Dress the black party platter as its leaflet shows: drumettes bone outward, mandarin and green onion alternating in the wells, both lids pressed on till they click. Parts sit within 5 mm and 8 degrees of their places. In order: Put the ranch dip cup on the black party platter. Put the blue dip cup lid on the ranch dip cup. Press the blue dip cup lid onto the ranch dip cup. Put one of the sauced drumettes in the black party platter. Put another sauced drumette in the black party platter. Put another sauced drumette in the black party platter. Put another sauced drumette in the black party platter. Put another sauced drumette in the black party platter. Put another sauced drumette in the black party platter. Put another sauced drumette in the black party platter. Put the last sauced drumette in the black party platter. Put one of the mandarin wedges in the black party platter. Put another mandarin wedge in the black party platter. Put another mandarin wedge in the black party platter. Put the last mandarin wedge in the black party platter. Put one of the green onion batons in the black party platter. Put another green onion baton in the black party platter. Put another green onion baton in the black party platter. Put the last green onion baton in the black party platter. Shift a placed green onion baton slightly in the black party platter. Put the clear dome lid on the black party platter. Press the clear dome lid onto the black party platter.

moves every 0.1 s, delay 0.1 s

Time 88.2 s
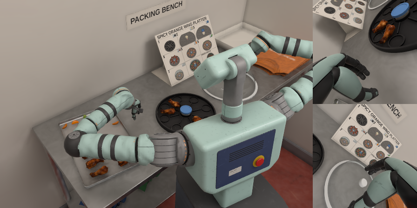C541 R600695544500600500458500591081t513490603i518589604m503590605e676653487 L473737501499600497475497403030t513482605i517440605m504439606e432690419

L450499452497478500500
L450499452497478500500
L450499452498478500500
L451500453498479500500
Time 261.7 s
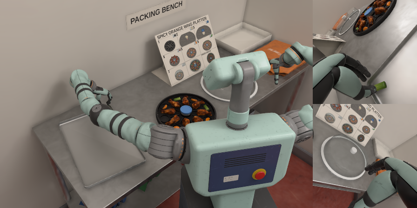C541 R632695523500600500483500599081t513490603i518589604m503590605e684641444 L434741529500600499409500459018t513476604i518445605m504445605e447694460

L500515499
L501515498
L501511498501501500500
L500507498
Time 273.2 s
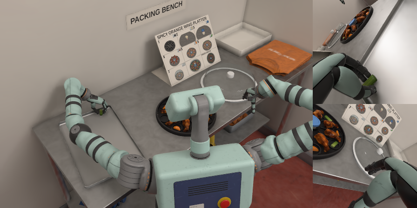C541 R607720502500600500483500599081t513490603i518589604m503590605e653664418 L428751526506600501402506483017t513476604i518446605m504446605e422718456

Lt500496500i500504500
Lt500496500
Lt500497499i500502499m500501499
Lt501493497i500505498m500502498
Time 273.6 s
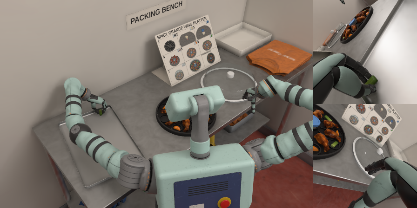C541 R607720502500600500483500599081t513490603i518589604m503590605e653664419 L428751526505600501402506483012t513474605i518450606m504450606e423718456

Lt501489496i500507497m500503498
hold
hold
L501494498
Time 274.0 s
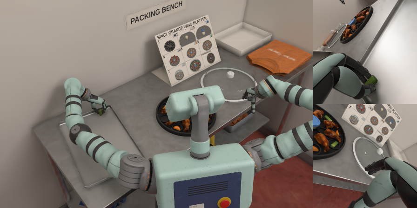C541 R606720502500600500483500599081t513490603i518589604m503590605e653664419 L428751526506600501402506483010t513473604i518451605m504450605e423718456

L502488498
L508479498500499500500
L517471496
L531471494500498501500
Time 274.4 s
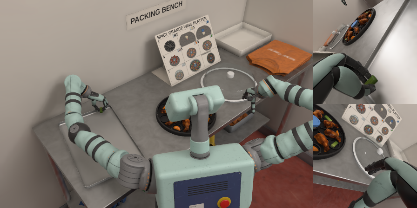C541 R606720502500600500483500599081t513490603i518589604m503590605e653664418 L430747526505600501402505483010t513473604i518451605m504450605e422716455

L543476493500497501500
L553485492500497501500
L560493491499497501500
L563497490499497500500
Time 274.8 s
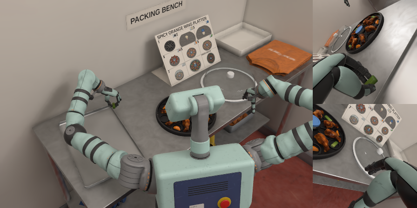C541 R606720502500600500483500599081t513490603i518589604m503590605e653664418 L451737523502600501402502478010t513473604i518451605m504450605e419714451

L563498490500497500500
L563499490500497500500
L563499491500497500500
L563499491500497500500
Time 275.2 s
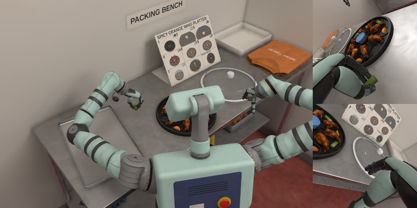C541 R607720502500600500483500599081t513490603i518589604m503590605e653664419 L475737519500600500403500474010t513473604i518451605m504450605e421716454

L562500491499496501500
L555503491
L546505492500498500500
L532506495
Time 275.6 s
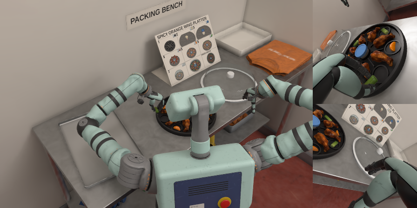C541 R607720502500600500483500599081t513490603i518589604m503590605e653664419 L503738515498600499405498469010t513473604i518451605m504450605e429715462

L519505497501499499500
L508502498501499500500
hold
L500498498500500499500
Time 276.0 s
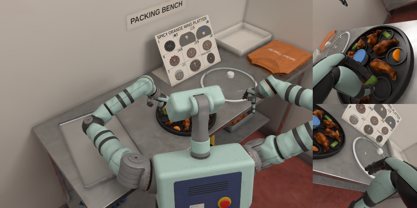C541 R607720502500600500483500599081t513490603i518589604m503590605e653664418 L510740514498600499405498468010t513473604i518451605m504450605e433716466

hold
L499500499
L500507500500499500500
L500514499500498500500
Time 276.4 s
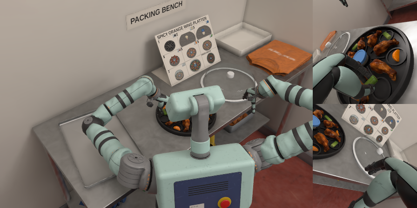C541 R607720502500600500483500599081t513490603i518589604m503590605e653664418 L511741514499600499405499467010t513473604i518451605m504450605e433717466

L500517499500498500500
L500517499
L500514498
L500510499t501493498i499504499
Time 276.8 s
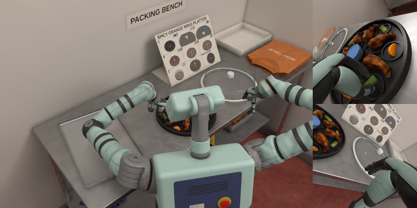C541 R607720502500600500483500599081t513490603i518589604m503590605e653664418 L511748514499600499406498465010t513473604i518451605m504450605e433721465

Lt500497500i500501500m500501500
Lt500501500i500499500m500499500
Lt500501500m500498500
Lt500502500i500498500m500498500
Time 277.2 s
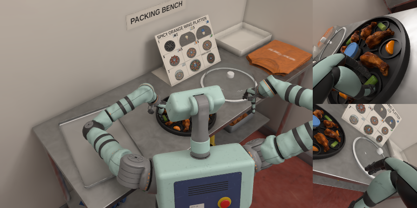C541 R607720502500600500483500599081t513490603i518589604m503590605e653664418 L511751514499600499406499465012t512474604i518450605m504449605e433723465

Lm500498500
hold
Li500498500m500498500
Li500497500m500498500
Lm500498500
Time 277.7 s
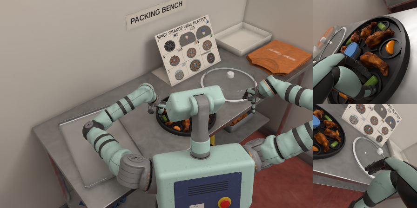C541 R607720502500600500483500599081t513490603i518589604m503590605e653664418 L511751514499600499406499465016t512476604i518447605m504447605e433723465

hold
hold
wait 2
L500494498i500499500
L501487498500499500500t500501500i500498500
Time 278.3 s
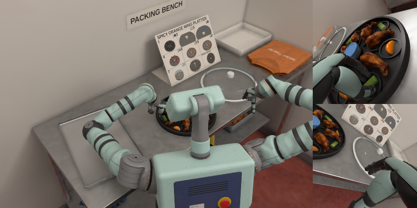C541 R607720502500600500483500599081t513490603i518589604m503590605e653664418 L511751514499600499406499465018t512476604i518446605m504445605e433723465

L505477496500494500500i500499500
L511472493500487500500
L521476488500477501500e508479508
L530483484500468501500
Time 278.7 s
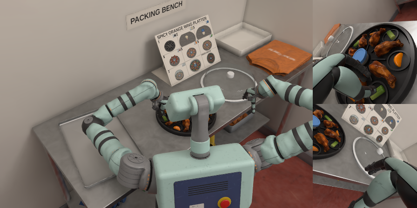C541 R607720502500600500483500599081t513490603i518589604m503590605e653664418 L515741512498600499412498452019t512477604i518444605m504445605e433716466

L536491482499462500500
L539496480499458500500
L541499479500457500500m500499500
L540500480500457500500
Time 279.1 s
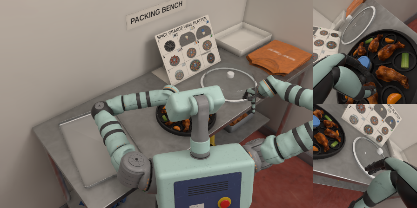C541 R607720502500600500483500599081t513490603i518589604m503590605e653664419 L531739504498600497454496411019t512477604i518444605m504445605e444702473

L535503481500461499500
L529507483500466499500
L520507488500476499500
L512505493500486499500
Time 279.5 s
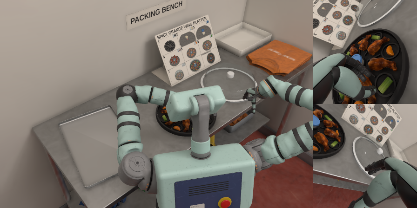C541 R607720502500600500483500599081t513490603i518589604m503590605e653664419 L546742497500600496507496400020t512477604i518444605m504444605e471684477

L505502496500493499500
hold
hold
hold
L500505499
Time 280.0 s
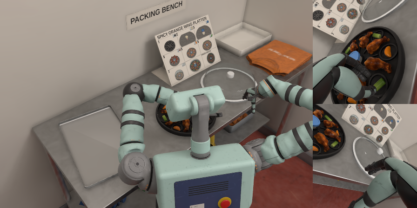C541 R607720502500600500483500599081t513490603i518589604m503590605e653665419 L548743496501600496516496401020t512477604i518444605m504444605e478681476

L500511499e502514505
L499513499
L499513499500500500500
L499510499
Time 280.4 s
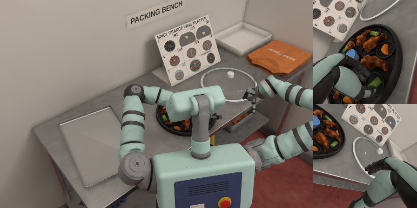C541 R607720502500600500483500599081t513490603i518589604m503590605e653664419 L548746496501600496516496401020t512477604i518444605m504444605e479685478

L499506498t500498500i500502500m500502500
Lt500495500i500504500m500504500
L499500499m500504500
Li500504500m500504500
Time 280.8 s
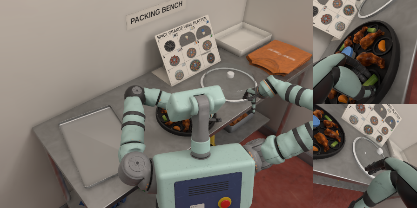C541 R607720502500600500483500599081t513490603i518589604m503590605e653664419 L548750495501600496516496401017t512476604i518446605m504446605e479686478

L499501500t501496499i500501500m500501500
Lt501495499i500502500m500501500
Lt501494499
hold
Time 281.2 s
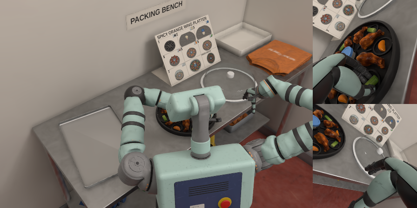C541 R607720502500600500483500599081t513490603i518589604m503590605e653664419 L548750495501600496516496401013t512474605i518449605m504449605e479687478

hold
hold
Lt500497499i500502499
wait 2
L499499499500498500500
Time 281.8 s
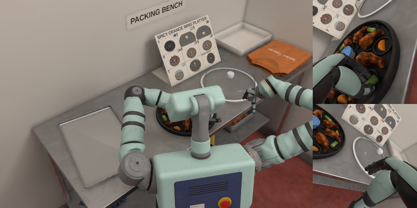C541 R607720502500600500483500599081t513490603i518589604m503590605e653664419 L548751496501600496516496401010t513472604i518449605m504449605e479687479

L499499499500496500500
L499499500500494500500
L499499501500491500500
L499498501500490500500
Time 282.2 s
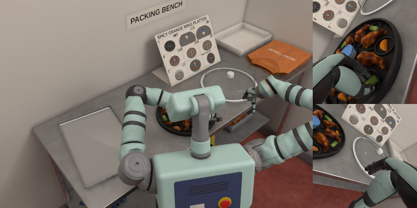C541 R607720502500600500483500599081t513490603i518589604m503590605e653664419 L548751496501600496524495403010t512472604i518450605m504449605e480686478

L499499501500490500500
L498499501500492500500
L499498500501495500500
L499499499
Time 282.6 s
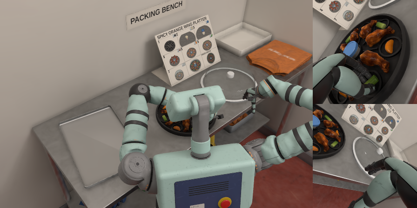C541 R607720502500600500483500599081t513490603i518589604m503590605e653664419 L548751497502600496536495407010t512472604i518450605m504449605e484683477

L499499499i500501500
Lt500499500
Lt500501500i500499500m500499500
Lt500502500i500499500m500498500
Lt500502500i500498500m500497500
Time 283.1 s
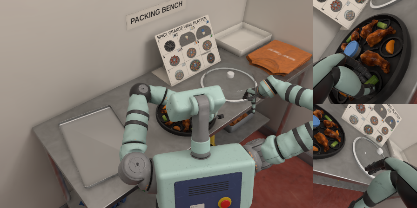C541 R607720502500600500483500599081t513490603i518589604m503590605e653664419 L548751497502600496537496407012t512473604i518449605m504448605e485682477

Lt500502500i500498500
hold
hold
Lt500501500i500499500
L499494499t501501500i500499500
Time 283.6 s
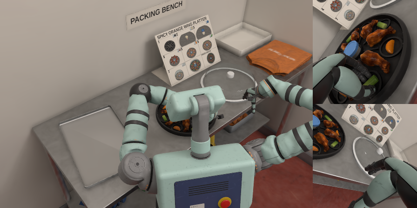C541 R607720502500600500483500599081t513490603i518589604m503590605e653664419 L548751497502600496537496407016t512475604i518447605m504446605e485682477

L499490499
L500486499i500499500
L500483498
L499484499
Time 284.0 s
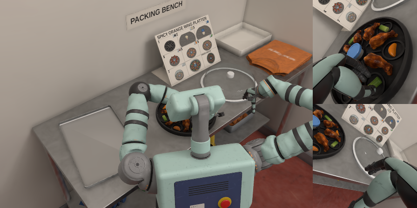C541 R607720502500600500483500599081t513490603i518589604m503590605e653664419 L548747497502600496537496407017t513476604i518446605m504446605e484680476

L499488499
hold
hold
hold
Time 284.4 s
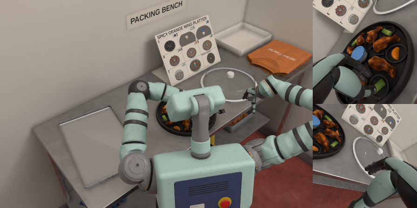C541 R607720502500600500483500599081t513490603i518589604m503590605e653664419 L548743497502600496537496407018t513476604i518445605m504446605e484677475

L499498499
hold
L498498499
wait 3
L499492499e498502501
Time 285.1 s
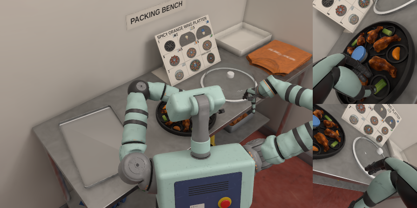C541 R607720502500600500483500599081t513490603i518589604m503590605e653664419 L547743497502600496537496407018t513476604i518445605m504446605e483677475

L499487499
L500485499
L500486499
L499491499
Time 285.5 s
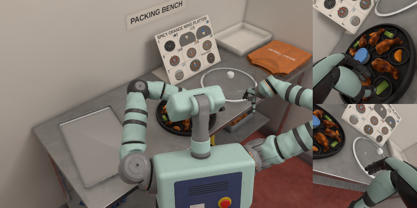C541 R607720502500600500483500599081t513490603i518589604m503590605e653664419 L547739497502600496537496407018t513476604i518445605m504446605e483675474

hold
hold
hold
B501497500
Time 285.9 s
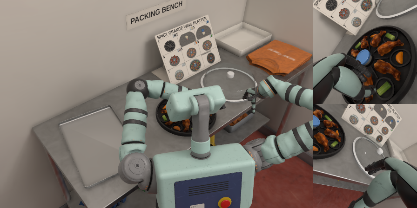C541 R607720502500600500483500599081t513490603i518589604m503590605e653664419 L547737497502600496537496407018t513476604i518445605m504446605e483674473

B503489500
B506478499
B509466499
B512456498
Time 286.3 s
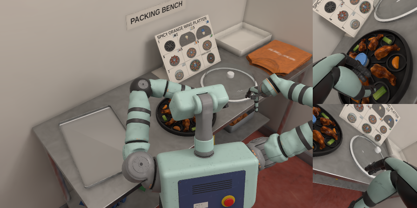C541 R612719505500600500484500599081t513490603i518589604m503590605e657664421 L553737499502600497537496407018t513476604i518445605m504446605e488674476

B514449498
B515443498
B516440498
B516439498
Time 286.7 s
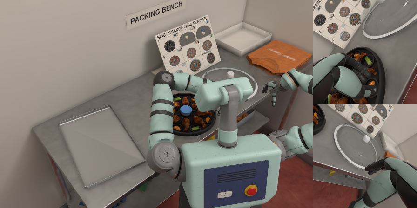C541 R636720515500600500484500599081t513490603i518589604m503590605e678664430 L577737510502600496536496407018t513476604i518445605m504446605e509674485

B516440498
B515445498
L498498498 B513451498
B511460498
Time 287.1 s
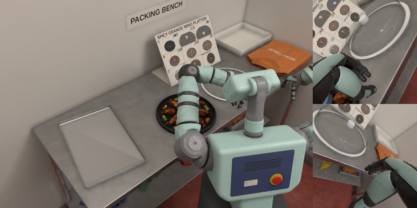C541 R661720526499600499485500599081t513490603i518589604m503590605e703664440 L602737521501600496536496407018t513476604i518445605m504446605e534674497

B508470499
B505482499
B502493500
hold
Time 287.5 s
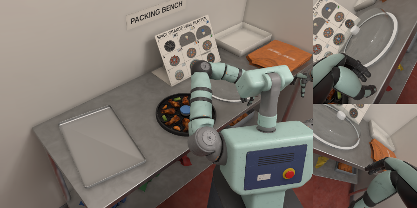C541 R673720530499600499485500599081t513490603i518589604m503590605e716664445 L613737526501600496536496407018t513476604i518445605m504446605e546674503

hold
hold
hold
L501493500
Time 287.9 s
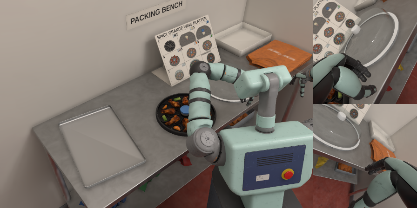C541 R672720530500600500485500599081t513490603i518589604m503590605e716664445 L612737525502600496536496407018t513476604i518445605m504446605e547674503

L499486501t500503500i499497500m500497500
L497477507500503500500t500509500i499491500m500491500
L496470517501507500500t500514500i500486500m500486500
L494473534501512500500t500515500i500485500m500485500
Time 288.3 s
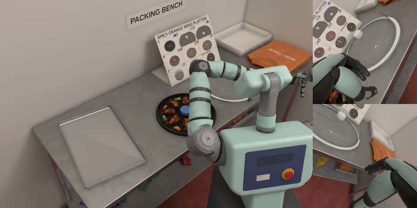C541 R672720530500600500485500599081t513490603i518589604m503590605e716664445 L612730528501600496532496405028t513481604i517440605m504440605e546672502

L493480548501517500500t500511500
L492489558501520500500e485542517
L491496564502522500500e491548517
L490499565502523499500e498542513
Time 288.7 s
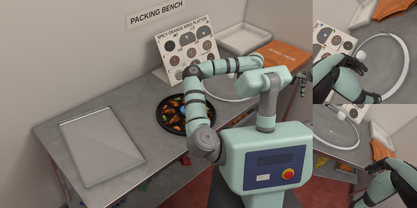C541 R672720530500600500485500599081t513490603i518589604m503590605e716664446 L609722551500600496506496400053t513493604i518428605m504428605e539682506

L490500564503522499500e506534509
L491503558503520499500e514526506
L492506549503518499500
L494506534503512500500
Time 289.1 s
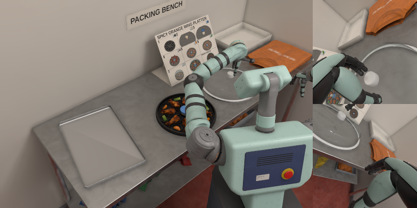C541 R672720530500600500485500599081t513490603i518589604m503590605e716664445 L606724578500600497475497403054t513494604i518428605m504428605e542696510

L496506520503507500500
L498503509
hold
hold
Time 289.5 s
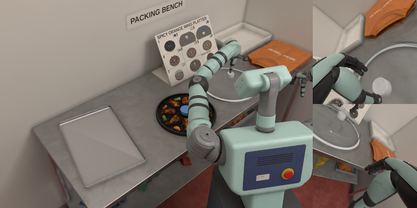C541 R672720530500600500485500599081t513490603i518589604m503590605e716664445 L604726586499600500466499406054t513494604i518428605m504428605e548699511

hold
hold
hold
L500498498
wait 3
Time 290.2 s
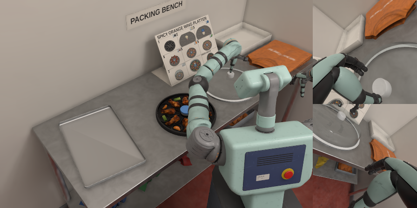C541 R672720530500600500485500599081t513490603i518589604m503590605e716664445 L605726586499600500466500406054t513494604i518428605m504428605e548699511

L500507497500501500500
L501515496
L501518497
L500517497
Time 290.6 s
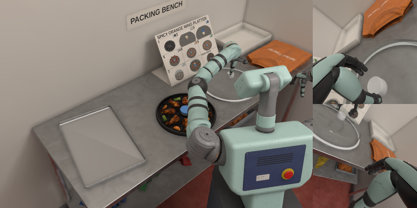C541 R672720530500600500485500599081t513490603i518589604m503590605e716664445 L605731586499600500465500406054t513494604i518428605m504428605e547701511

L499514497
L499509498t500496500i500504500m500503500
Lt500490500i500509500m500508500
Lt500487500i500512500m500512500
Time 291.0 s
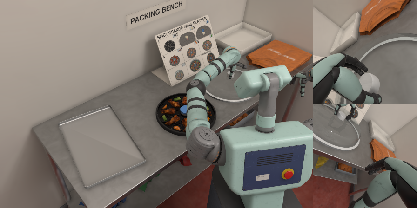C541 R672720530500600500485500599081t513490603i518589604m503590605e716664445 L605737585499600500465500406050t513492604i518429605m504429605e546705511

Lt500488500i500512500m500512500
Lt500499500i500501500m500500499
Lt501490498i500504499m500501499
L499499498t502479494i500510497m500504497
Lt502475493i499514497m500508498
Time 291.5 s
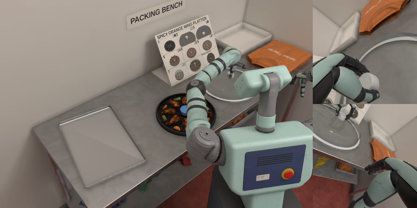C541 R672720530500600500485500599081t513490603i518589604m503590605e716664445 L605737585499600500465500406036t513485605i518438605m503436605e546706511

Lt501485496i499509498m500505498
Lt500483496i499513497m500509498
hold
Lm501509499
hold
L499497498
L499493498
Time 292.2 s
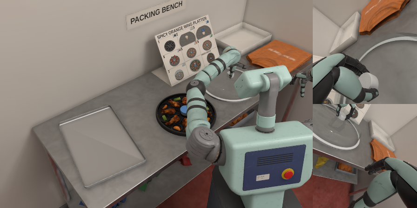C541 R672720530500600500485500599081t513490603i518589604m503590605e716664445 L605737585499600500465500406033t513483604i517439605m503437605e545706511

L498486498
L495476494
L490468489i500511498
L481470482t501479494i500513497
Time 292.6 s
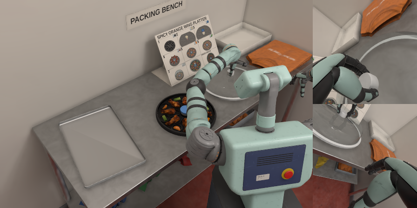C541 R672720530500600500485500599081t513490603i518589604m503590605e716664445 L605731585499600500465500406033t513483604i518439605m503437605e545703511

L474477476t502476493i499514496m500509497
L470486471t502474492i499516496m500511497e458494493
L467493469
L466497468
